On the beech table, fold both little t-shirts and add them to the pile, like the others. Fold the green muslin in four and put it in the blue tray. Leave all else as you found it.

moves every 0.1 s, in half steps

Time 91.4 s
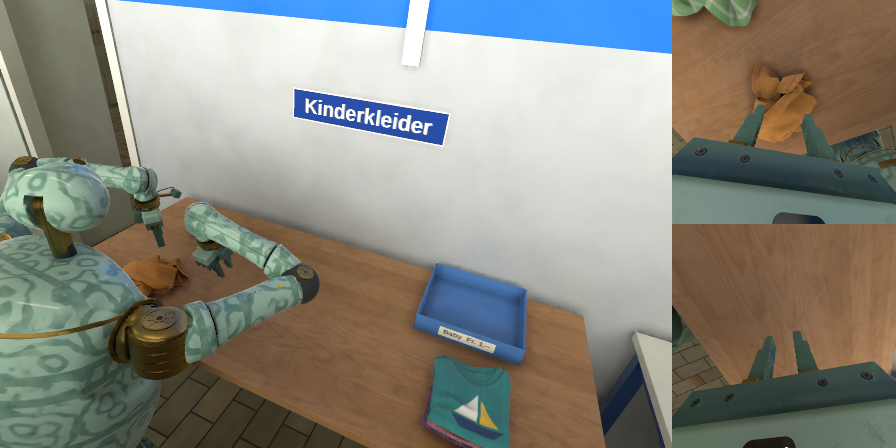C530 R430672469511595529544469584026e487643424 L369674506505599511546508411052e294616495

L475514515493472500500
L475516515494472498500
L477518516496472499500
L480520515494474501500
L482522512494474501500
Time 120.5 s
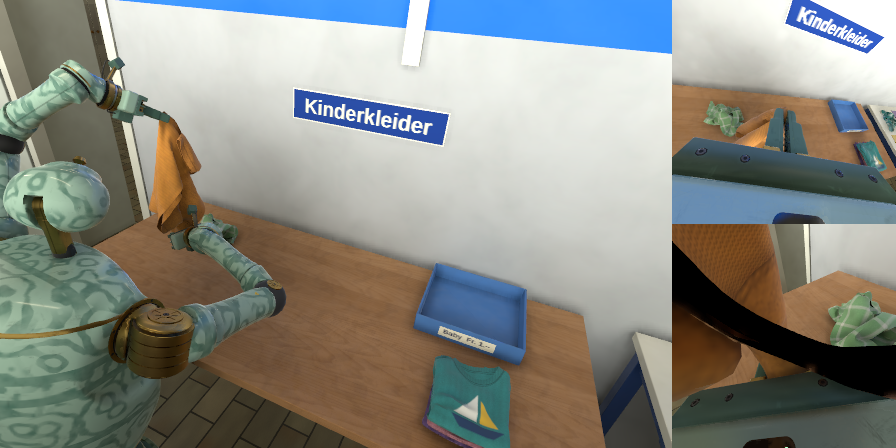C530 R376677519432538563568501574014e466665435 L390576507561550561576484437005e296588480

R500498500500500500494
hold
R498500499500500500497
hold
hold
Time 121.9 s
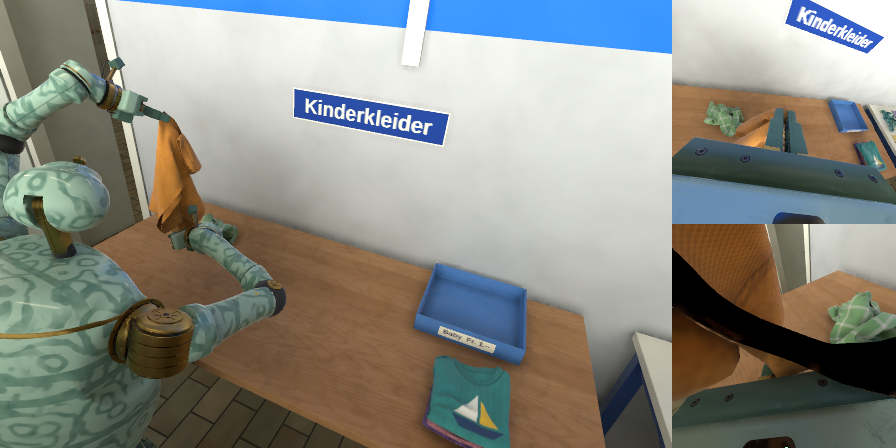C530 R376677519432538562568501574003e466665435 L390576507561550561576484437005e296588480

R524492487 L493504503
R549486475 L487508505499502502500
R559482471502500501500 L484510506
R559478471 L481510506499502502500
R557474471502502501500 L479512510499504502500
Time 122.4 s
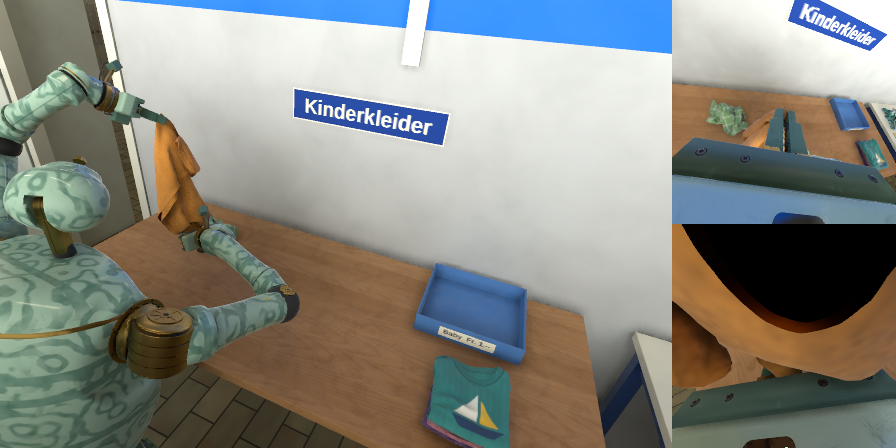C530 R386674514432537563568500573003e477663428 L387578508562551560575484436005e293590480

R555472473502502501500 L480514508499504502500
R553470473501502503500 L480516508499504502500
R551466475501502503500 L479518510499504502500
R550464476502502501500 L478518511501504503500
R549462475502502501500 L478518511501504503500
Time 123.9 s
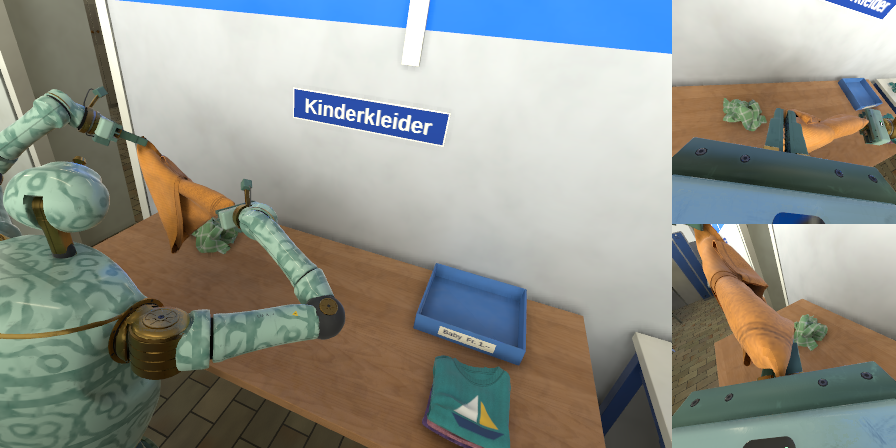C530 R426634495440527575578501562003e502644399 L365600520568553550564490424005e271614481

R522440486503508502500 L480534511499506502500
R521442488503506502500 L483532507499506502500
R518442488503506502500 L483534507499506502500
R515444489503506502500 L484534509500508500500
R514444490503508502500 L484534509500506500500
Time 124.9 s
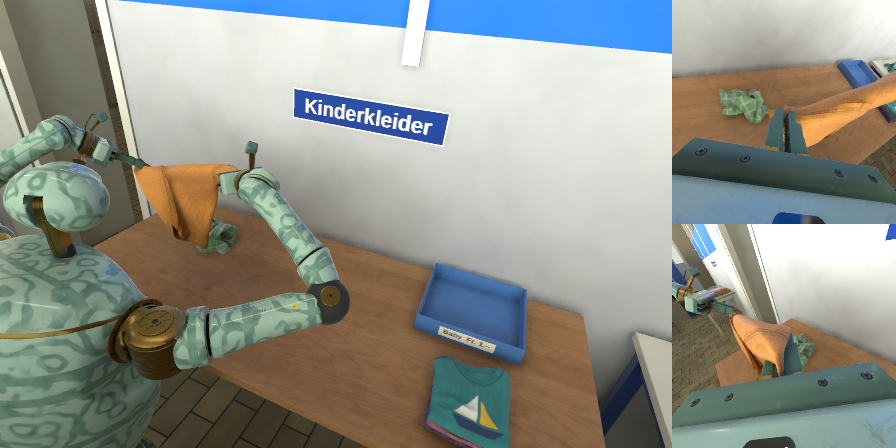C530 R434604490449521583585501552003e503629396 L358619524573555540555488417005e262626476

R503466495e498474496 L493522503
Re498490499
R502496497502500501500 L496502502
hold
hold
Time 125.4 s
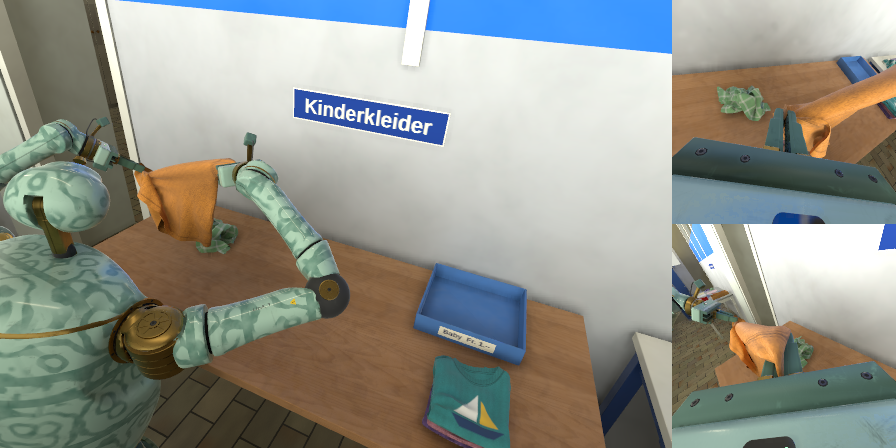C530 R434600490451521584586500551003e502626396 L358622524574555539553488416005e261628475

hold
hold
hold
hold
hold
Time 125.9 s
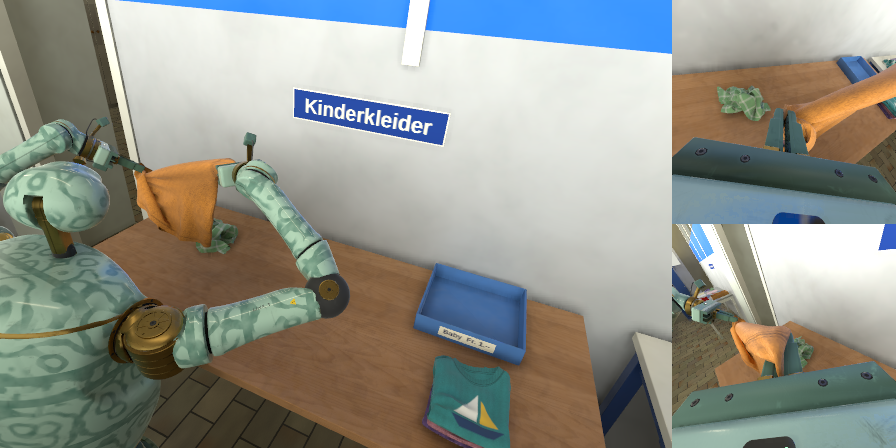C530 R434600490451521584586500551003e502626396 L358622524574555539553488416005e261628475

hold
hold
hold
hold
R496478502498502499500 L508504496
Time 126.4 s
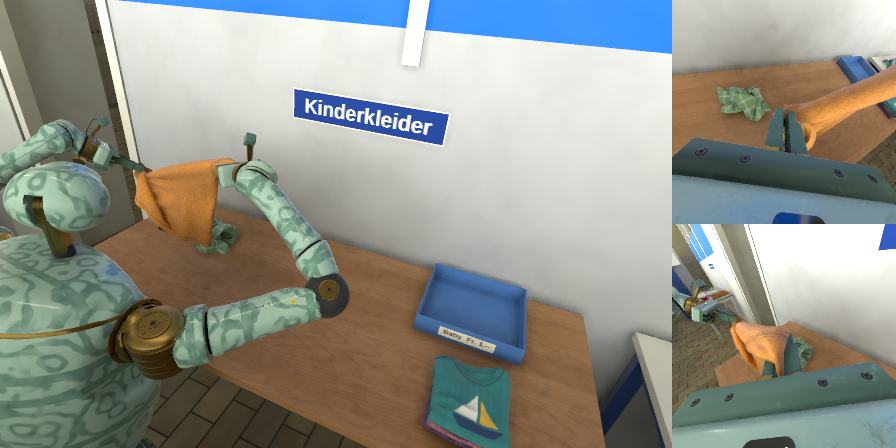C530 R434600490451521584586500551003e502626396 L358622524574555539553488416005e261628475

R487458508497504498500 L518508491503498502500
R483448510494506498500 L524510487
R483446510494506498500 L526508484503500499500
R482444512495506497500 L529506483503500499500
R482446512495506497500 L531504483503500499500e513490509
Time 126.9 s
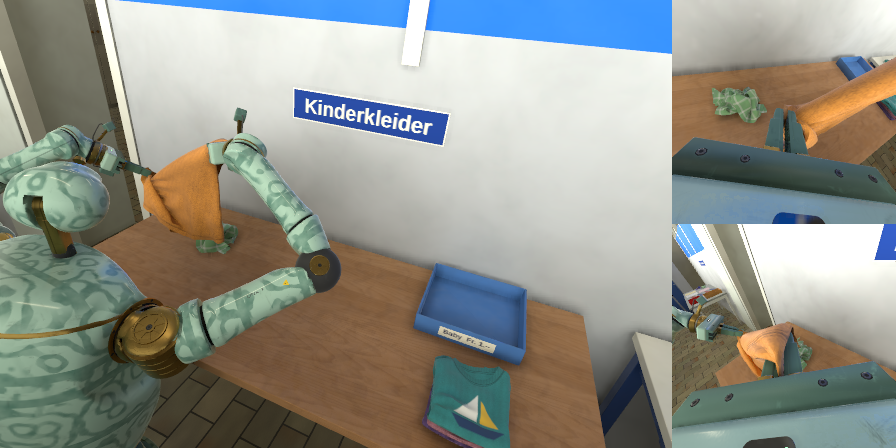C530 R430587493455527585589500546003e496614404 L364624521574554540554489416005e263627477

R482444512494506498500 L534504482503500499500e515486510
R482442512494506498500 L535502481
R481442514494506498500 L536500479503500499500
R481440514494506498500 L539498479
R481438514495506497500 L540498477504500498500
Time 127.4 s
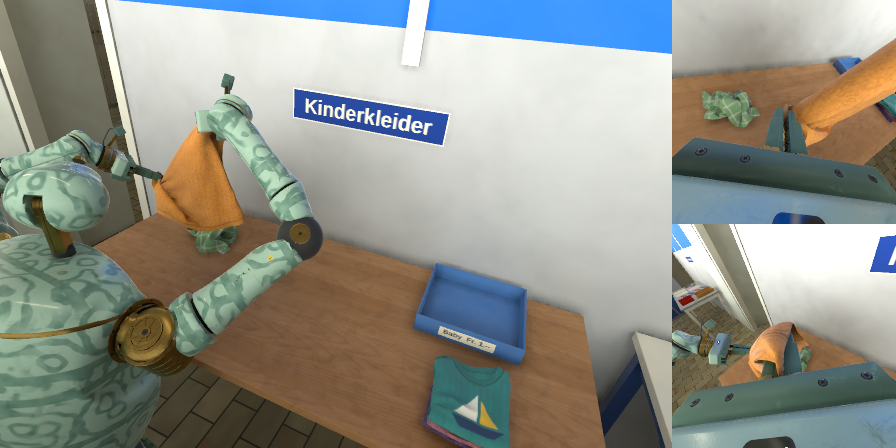C530 R424572497460534585591501542003e486600410 L374625516574553541554490416005e268624481

R482436512495506497500 L543498476506500499500
R481434514494508498500 L544496475
R483432515494508498500 L547496474503502499500
R483430515494506498500 L550496474504502498500
R484436513494506498500 L547496474504500498500
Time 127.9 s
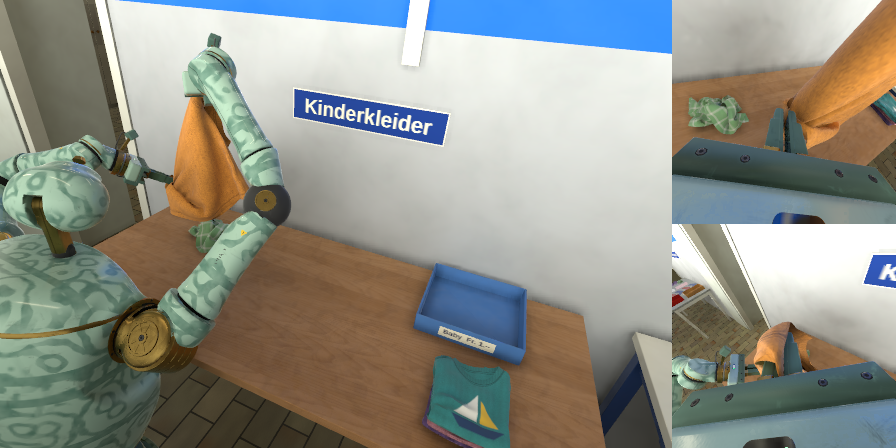C530 R420555501466541585593501537003e469586415 L387624510575551543553493416005e278619487

R490458508 L530496482
hold
hold
hold
R499496497500500500500
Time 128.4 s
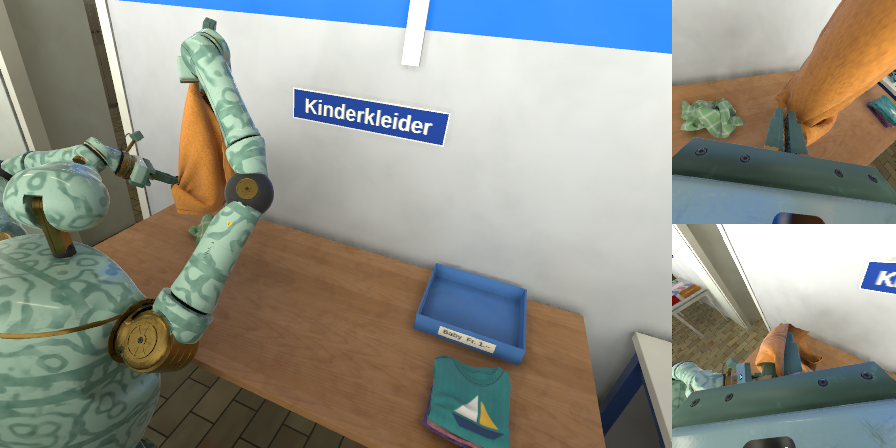C530 R418550502468542585594500535003e462582416 L391623508575550544553493416005e281618489

hold
hold
hold
L500504500502500501540
L498504499502500501540
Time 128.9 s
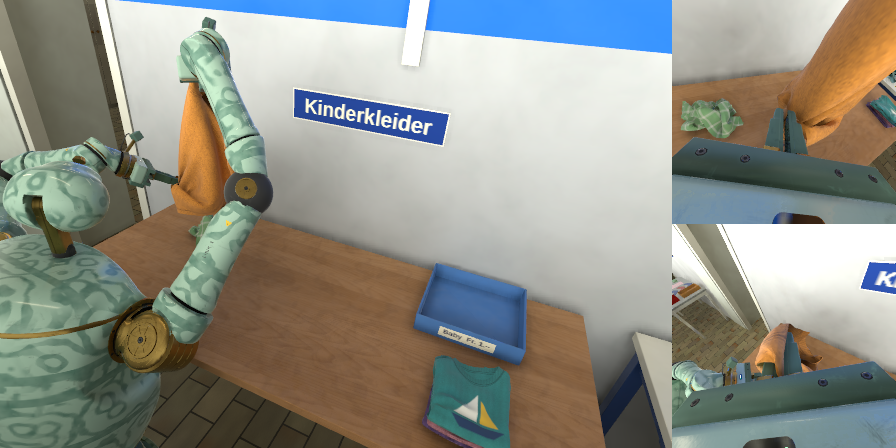C530 R418550502468542585594500535003e462582416 L391623508575549544553493416007e281618489

L498502499499500502540
L498498499499500502533
L498498499500500500500
hold
L493498500
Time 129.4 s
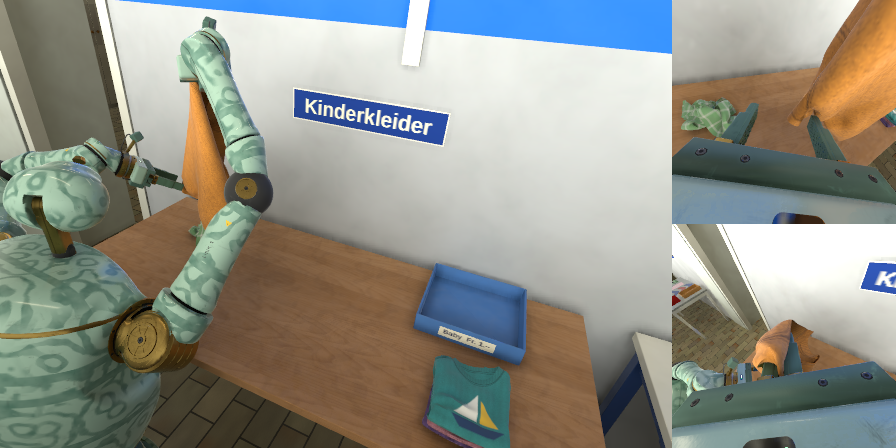C530 R418550502468542585594500535003e462582416 L391624508575550544553493416070e281618489

L478494500501500503500
L460490499502502504500
L437486500503504507500
L421484501503504507500
L421486501501506506500
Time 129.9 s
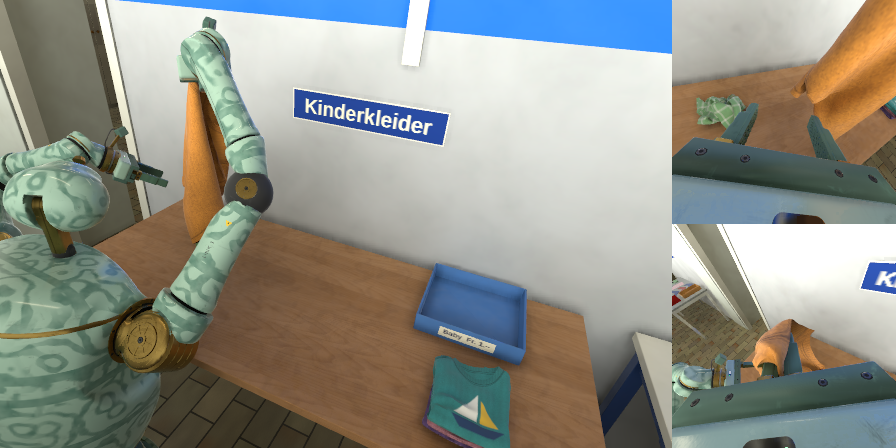C530 R418550502468542585594500535003e462582416 L378621508574552543552497415070e271621483

L427490503501506506500
L439498504501506503500
L449508504500506500500
L454516503501506498500
L456524504501508498500
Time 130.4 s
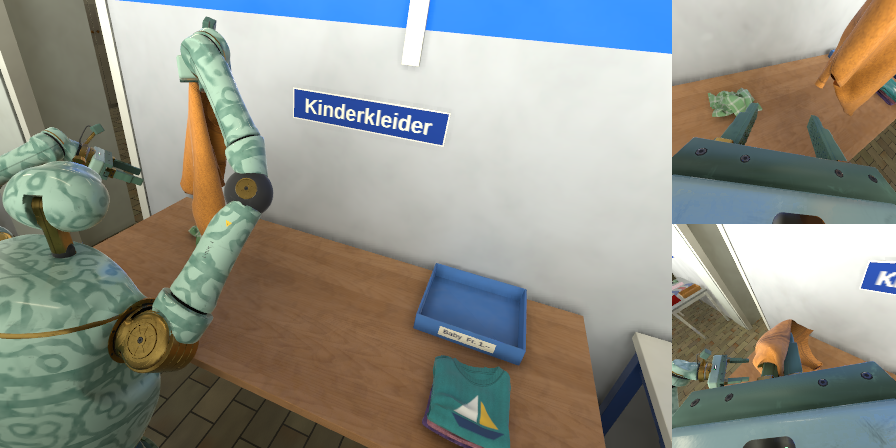C530 R418550502468542585594500535003e462582416 L362622509576553539547498412070e259628472

L456532504501510498500
L459540503502510497500
L462546503503510495500
L464554502503512495500
L468560504503514495500e474526453
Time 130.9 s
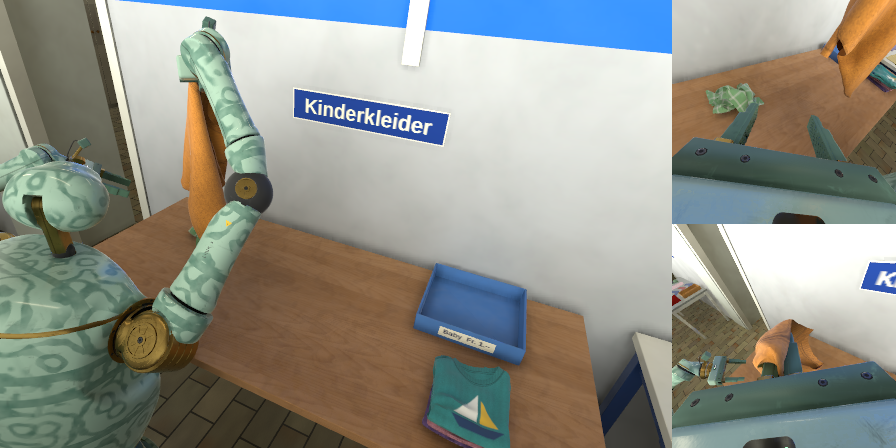C530 R418550502468542585594500535003e462582416 L351634510581549532537499407070e249635458

L472566505505514493500e479526456
L475572505504514491500e481524460
L481566504503512492500
L489536502503506495500
L497512501503502499500
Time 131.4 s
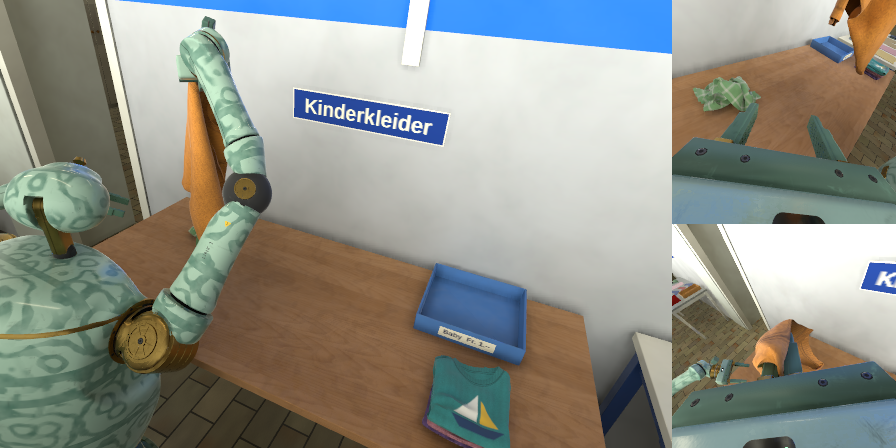C530 R418550502468542585594500535003e462582416 L345650511588542525527500404070e245640449

hold
hold
L498498499
hold
hold
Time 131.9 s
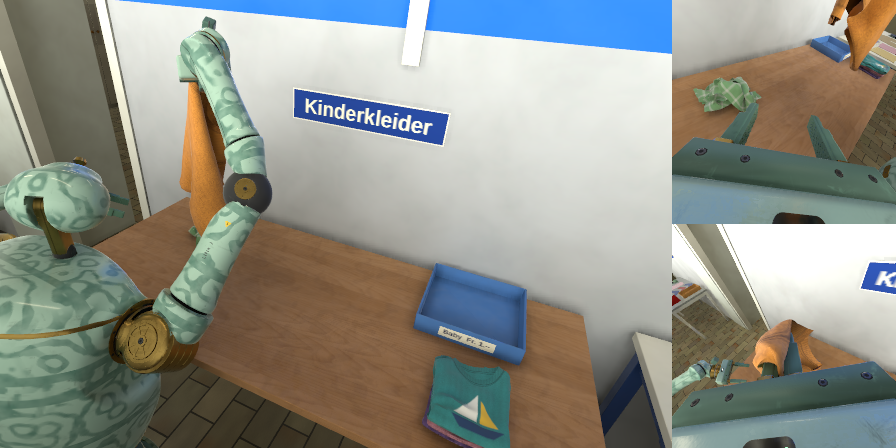C530 R418550502468542585594500535003e462582416 L345650511587542525527500404070e245640449

hold
hold
hold
hold
hold
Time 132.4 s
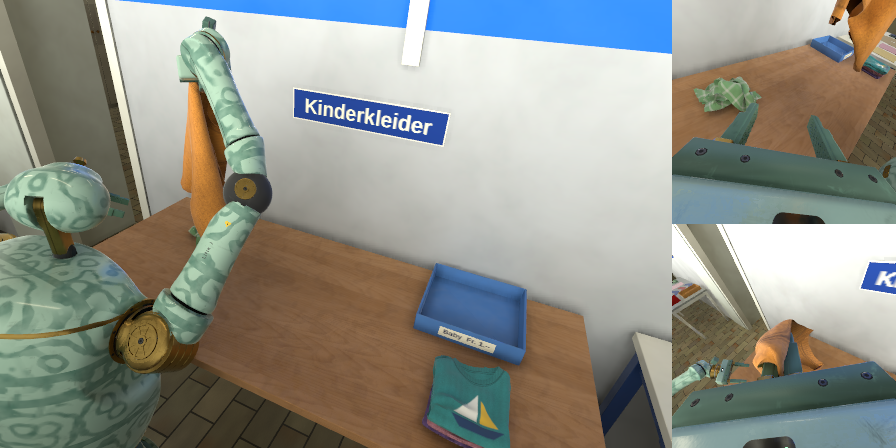C530 R418550502468542585594500535003e462582416 L345650511587542525527500404070e245640449

hold
hold
hold
hold
hold
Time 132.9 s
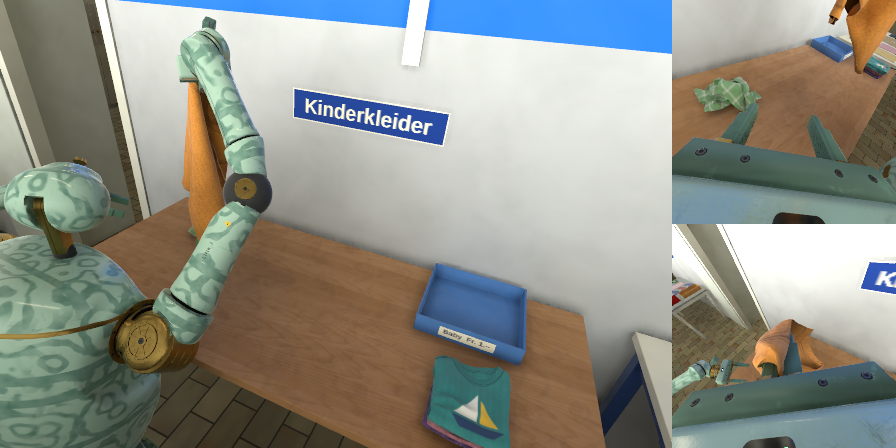C530 R418550502468542585594500535003e462582416 L345650511587542525527500404070e245640449

hold
hold
hold
hold
hold
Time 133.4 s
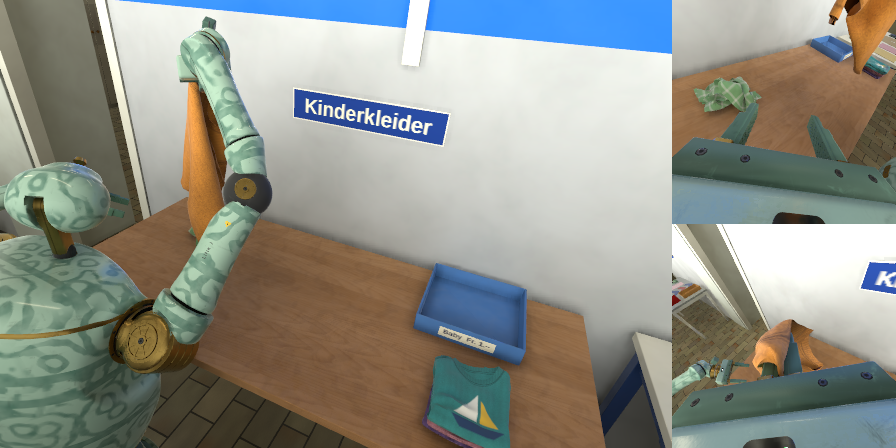C530 R418550502468542585594500535003e462582416 L345650511587542525527500404070e245640449

hold
hold
hold
hold
hold
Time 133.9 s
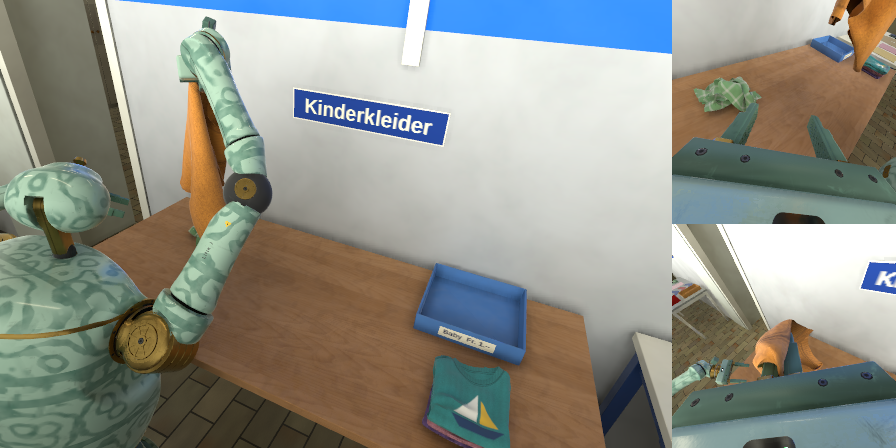C530 R418550502468542585594500535003e462582416 L345650511587542525527500404070e245640449

hold
hold
hold
hold
R518512488500496500500
R539526479500492500500
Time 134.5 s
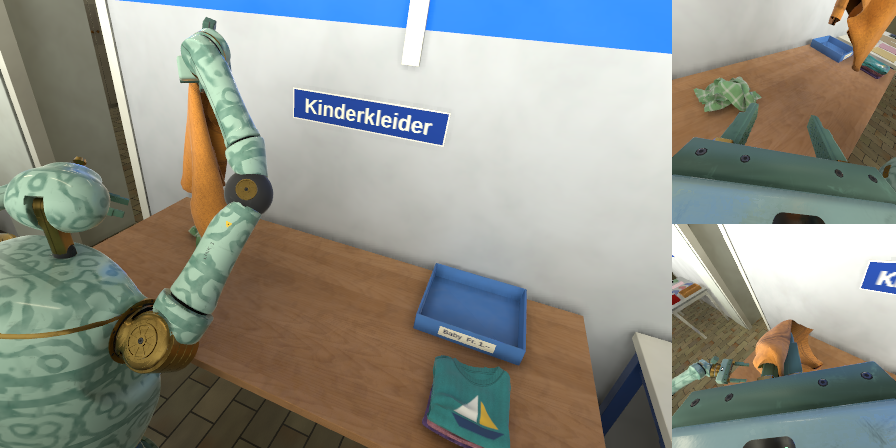C530 R419551502467542585593500536003e464583415 L345650511587542525527500404070e246640449

R550532474500490500500
R546532476498490499500
R540532477497490501500e551530479
R540534477500490500500
R544534475500490500500
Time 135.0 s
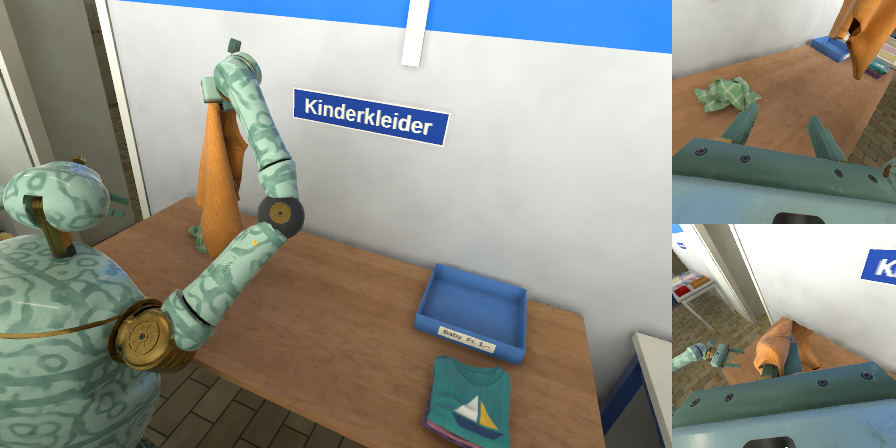C530 R431560495460542581590500544003e480592411 L345650511587542525527500404070e245640449

R545534477498490499500
R541536480498488499500
R539536479500490500500
R540536477499490502500
R539534479498490499500
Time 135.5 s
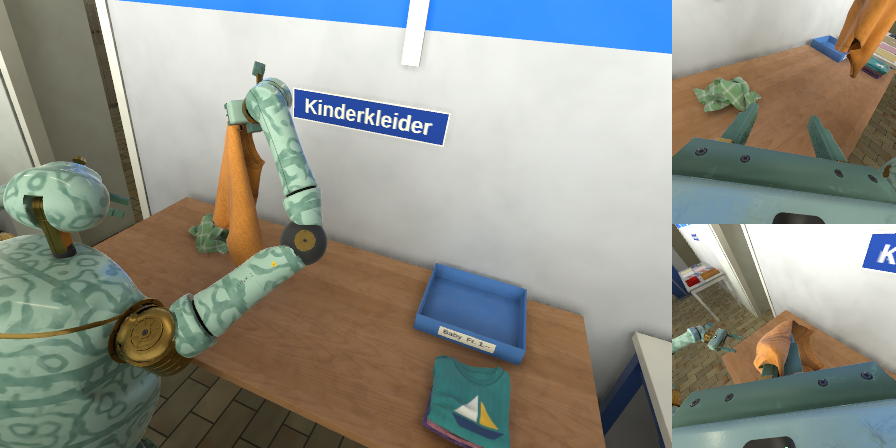C530 R443570490452542577585501553003e490603406 L345650511587542525527500404070e245640449

R541536480498490499500
R542538478498488499500
R545540477498488499500
R548538477500488500500
R546540476500488500500
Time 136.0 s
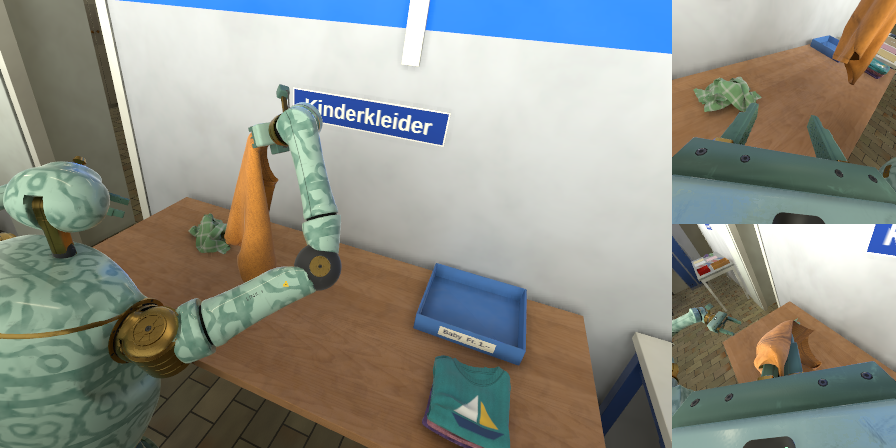C530 R455580484445542572579500561003e498613400 L345650511587542525527500404070e245640449

R546540476498488499500
R542540478498488499500
R539542479498488499500
R534542482498490499500
R527542485498492499500
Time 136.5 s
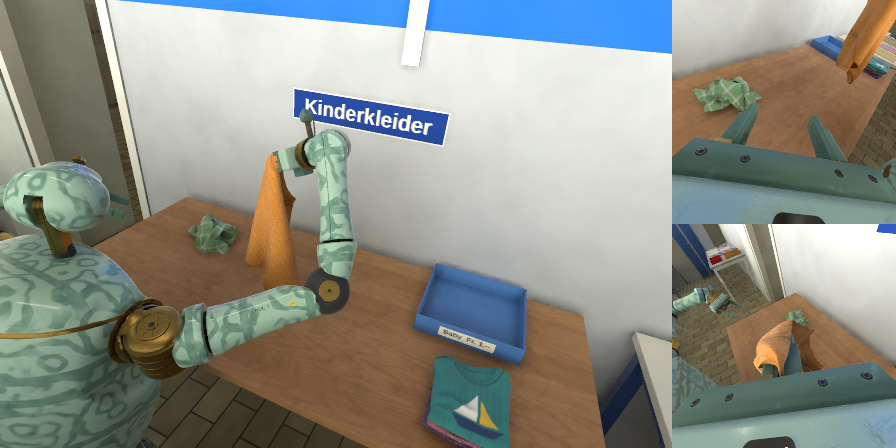C530 R467591478438543566572500569003e502622394 L345650511587542525527500404070e245640449

R520542489498494499500
R512542494498496499500
R502540497498498499500
R494540501497500498500
R487542505e505514486
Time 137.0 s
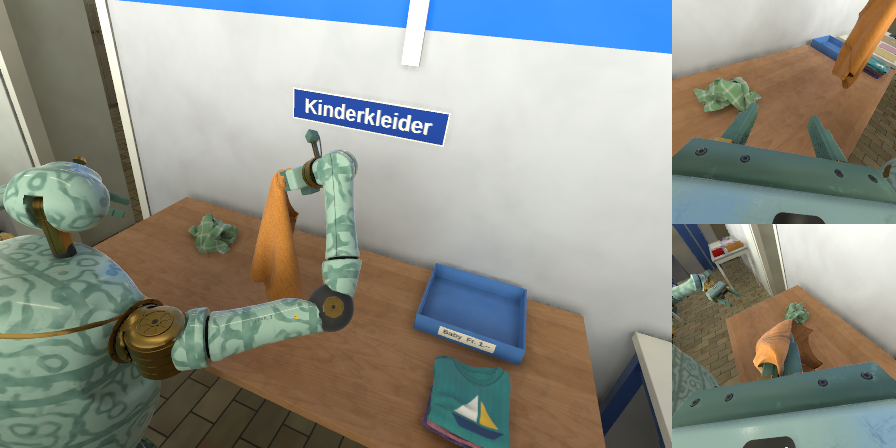C530 R469603477436544563571500571003e504629390 L345650511587542525527500404070e245640449

R480542508497498498500
R477542508
R476542510497500498500
R475544512497500498500
R470546511498500496500
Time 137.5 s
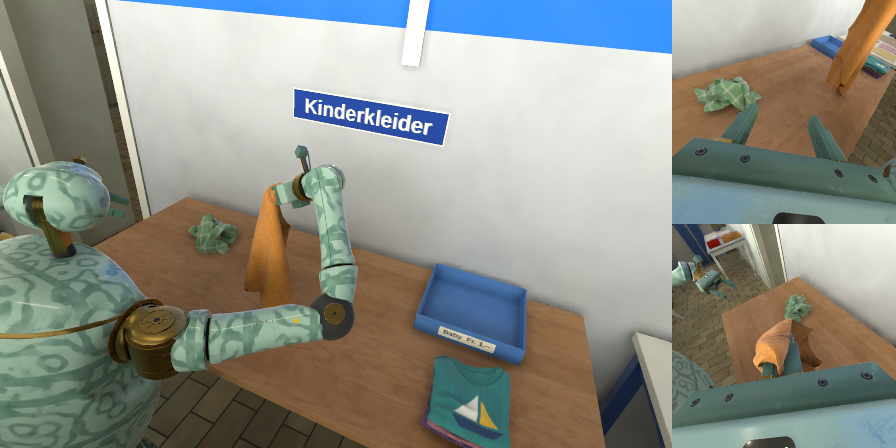C530 R463615480437547562570501571003e505634389 L345650511587542525527500404070e245640449

R466546513496500495500
R465546515496498495500
R461548517495498497500
R457548519493498495500
R455548520495498494500
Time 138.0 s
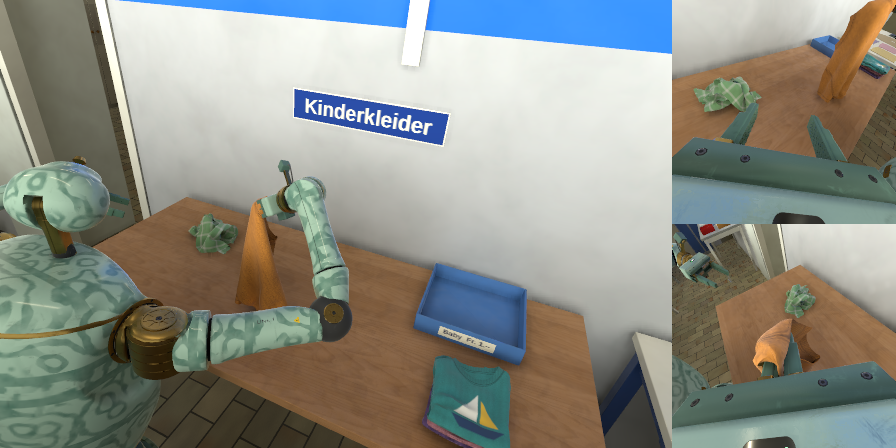C530 R453628485439553559570501572003e504638393 L345650511587542525527500404070e245640449

R452548520495498494500
R449548521495498494500
R451548522495498494500
R451548522495498494500
R452548520493500493500
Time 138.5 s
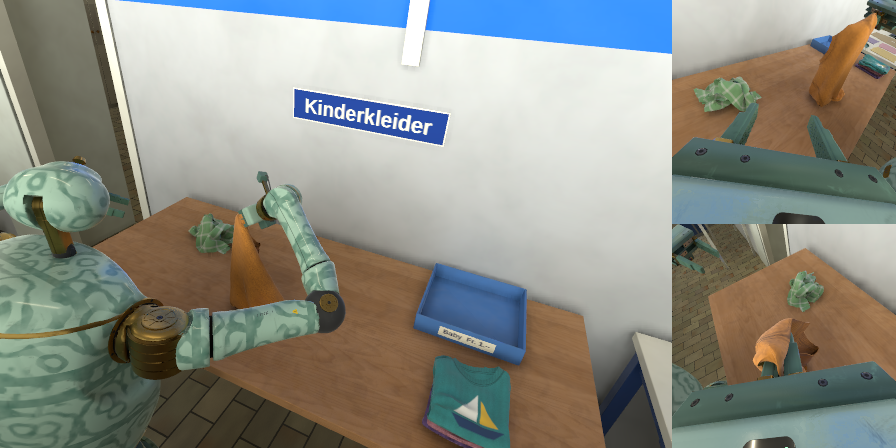C530 R441641490441559555568501573003e501641402 L345650511587542525527500404070e245640449

R453548519493500493500
R455546520495498494500
R456546521495498494500
R457546519495498494500
R457546516495500494500
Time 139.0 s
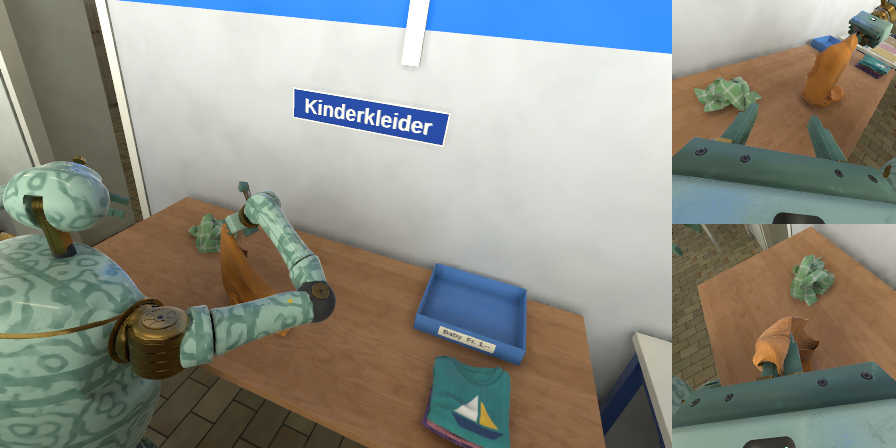C530 R427655496444566550567501574003e496644412 L345650511587542525527500404070e245640449

R457546516495500494500
R456546518493498493500
R457544519493498493500
R457544519495500494500
R457544519495500494500
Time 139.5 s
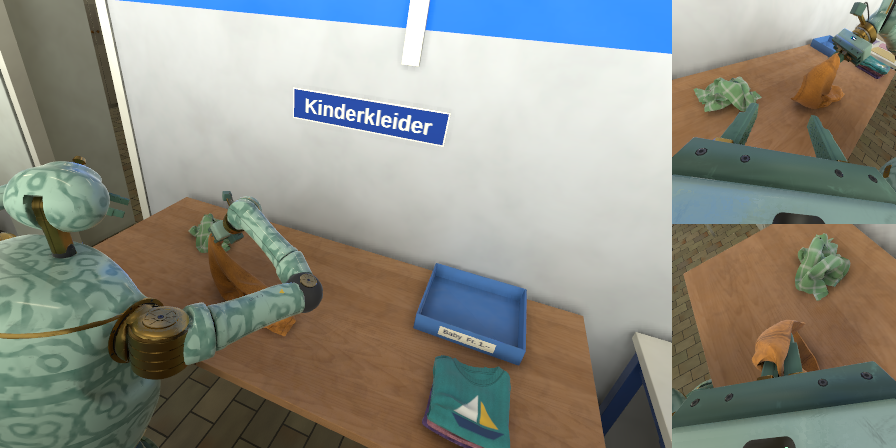C530 R415668501449573545567501575003e488647422 L345650511587542525527500404070e245640449

R456544518494498491500
R457546516494498491500
R457546516493500493500
R456544518493500493500
R456544518494498491500
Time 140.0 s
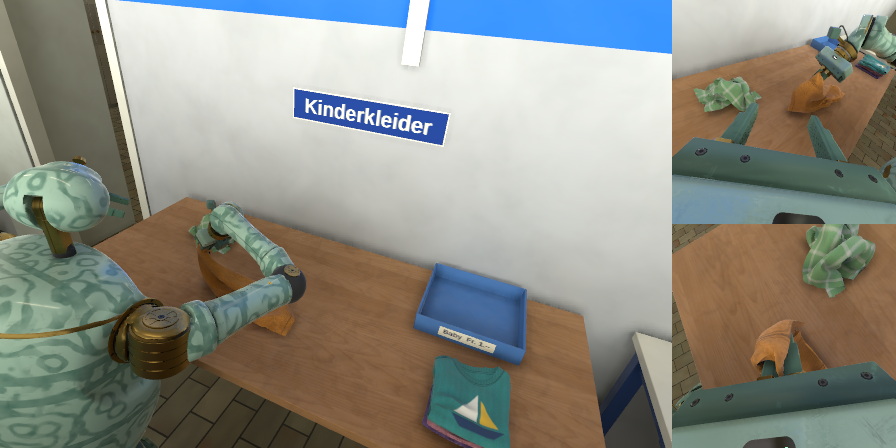C530 R403681506454579539566501575003e478650432 L345650511587542525527500404070e245640449

R460540516496498492500
R476524510
R493508503498500499500
hold
hold
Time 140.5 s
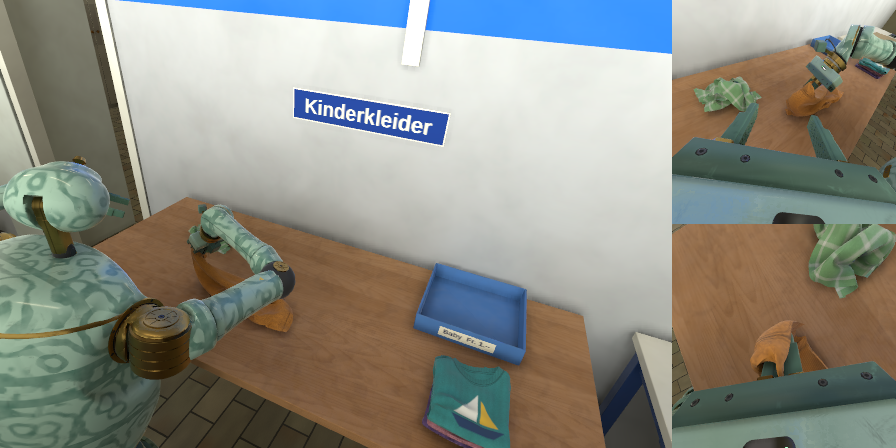C530 R398687509457582537565501576003e472651436 L345650511587542525527500404070e245640449

hold
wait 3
R483510500498498499500
R467522502498498496500
R463528501496498495500
R464526499496498495500
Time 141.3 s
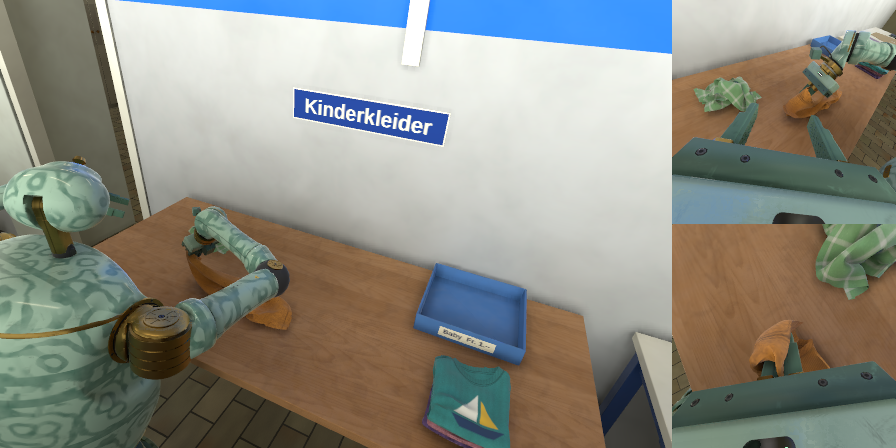C530 R393691509458584535564501577003e467652438 L345650511587542525527500404070e245640449

R465526498496498495500
R465524498498498496500
R467524499498498496500
R467524499497498498500
R468524497497496498500
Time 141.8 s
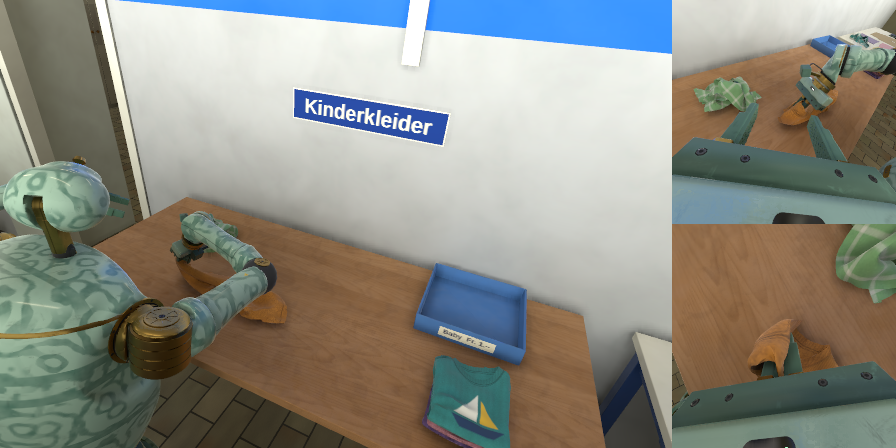C530 R384697509461586532563500578003e459654442 L345650511587542525527500404070e245640449

R469524496498496496500
R471522497
R472522495498498499500
R472520495498496499500e477502508
R476518496499496497500
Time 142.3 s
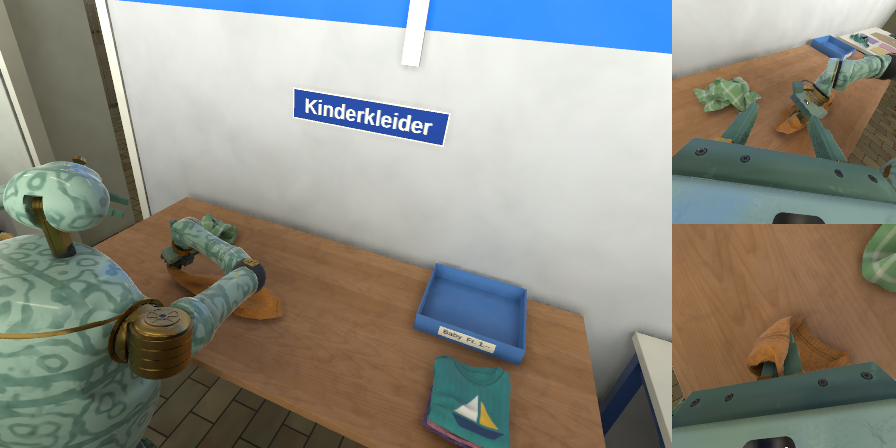C530 R375704508462588528561501580003e452656444 L345650511587542525527500404070e245640449

R485512497
hold
hold
hold
hold
R498498499500500500540
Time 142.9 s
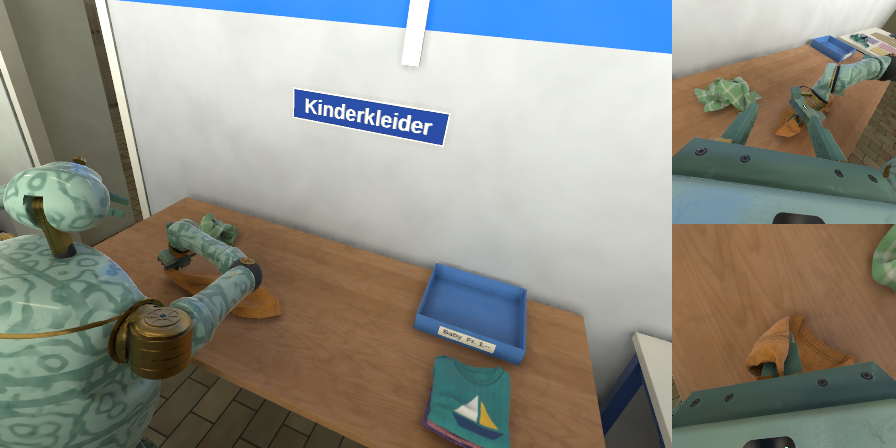C530 R373706508462588528560500580003e450656445 L345650511587542525527500404070e245640449

R499498497500500500540
R501498498500500500527
hold
R500498500
R500496500
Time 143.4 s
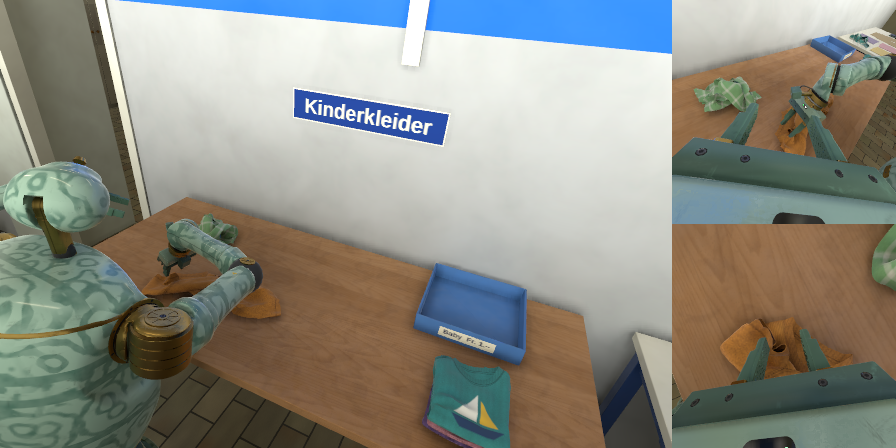C530 R374706508462588528560500580044e450656445 L345650511587542525527500404070e245640449

R500492500
R502484497498500499500
R506474495
R512458494498500496500
R515448493496500495500
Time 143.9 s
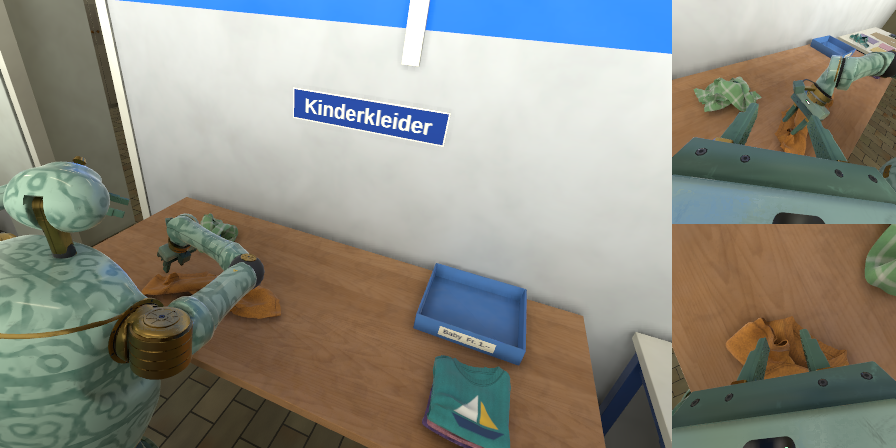C530 R374702507463589527560500580044e451652445 L345650511587542525527500404070e245640449

R518442491495500494500
R522442489495500494500
R529438483495500494500
R534434475494500491500
R544432467494502491500
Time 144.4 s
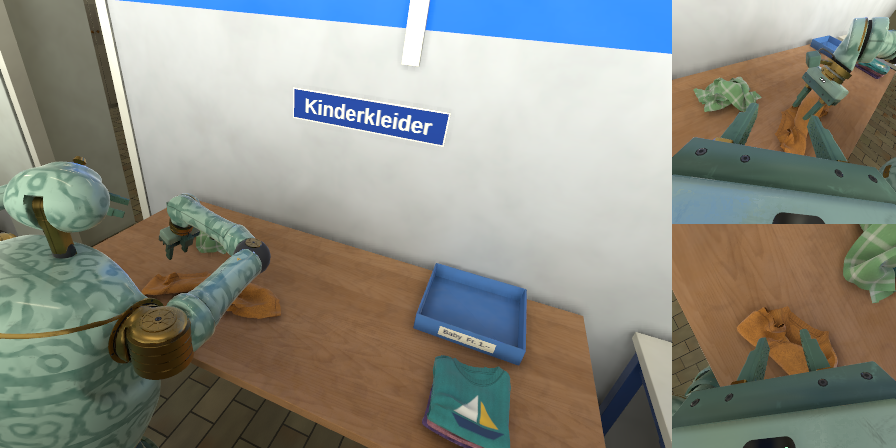C530 R382684503469592523560500580044e456640445 L345650511587542525527500404070e245640449

R552434460493502493500
R557444457493504493500
R559458453493504493500
R561474454493504493500
R561486454493506493500
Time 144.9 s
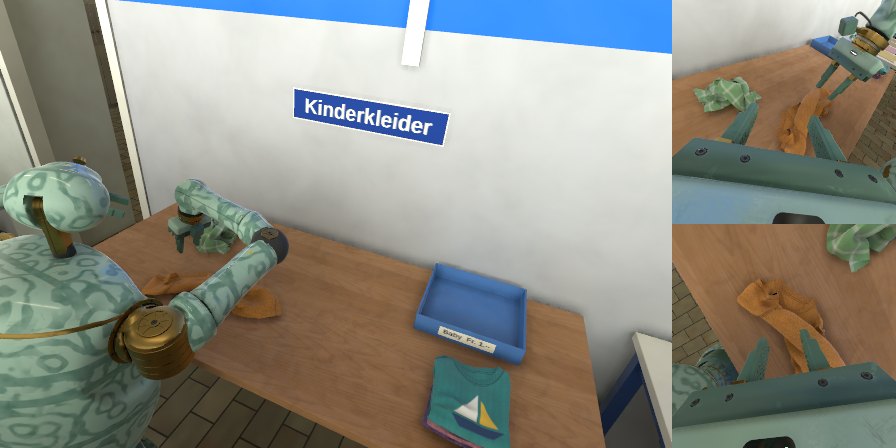C530 R397671492476595519563500578044e469628439 L345650511587542525527500404070e245640449

R562494453492508494500
R565494452492508494500
R567494452493508493500
R567494449493508493500
R570496449492510494500
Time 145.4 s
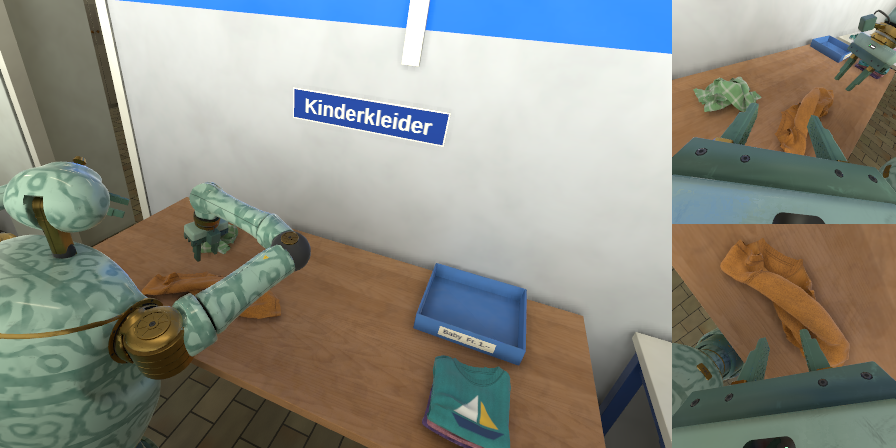C530 R413669481482597516568500573044e482623427 L345650511587542525527500404070e245640449

R571496447492512494500
R574498446492512494500
R575498445492514494500
R577498441492514494500
R580498441493516493500
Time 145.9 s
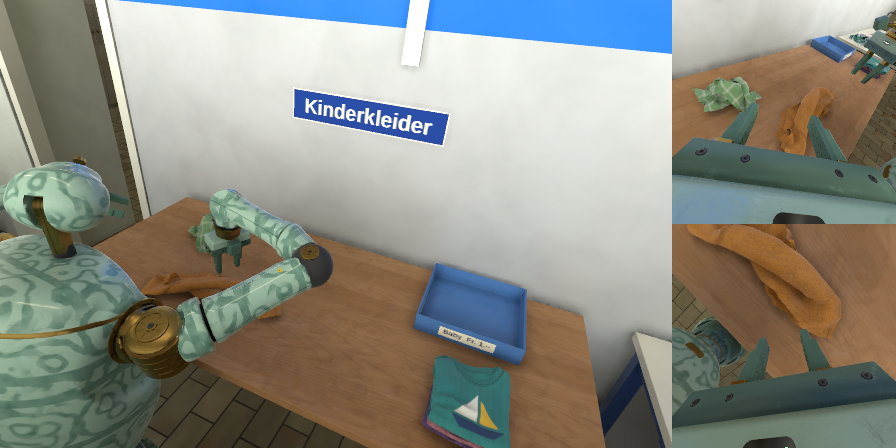C530 R435668465489599511577501564044e495620410 L345650511587542525527500404070e245640449

R582498438492516494500
R583498436492516494500
R586500435492518494500
R589500435492520494500
R590500433492520494500
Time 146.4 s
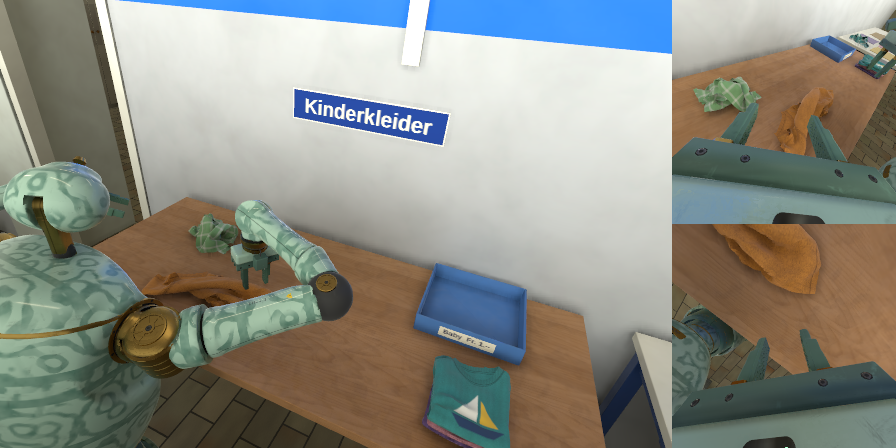C530 R458667449495600507586501551044e504621387 L345650511587542525527500404070e245640449

R585500437492518494500
R555500460493512495500
R520502485
R504502498498502499500
R500500500
